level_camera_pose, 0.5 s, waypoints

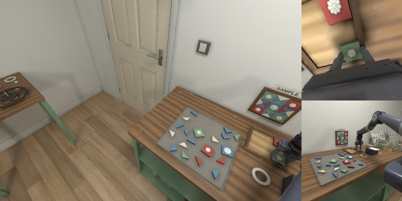R 710 743 310, 0 100 1, 78 0 -62, 57. Base. Camera 771, 0 70 72, 100 0 0
R678686328500600501578500438057 B500500500

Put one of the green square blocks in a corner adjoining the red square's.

R677686328500600500578500438072 B501500500
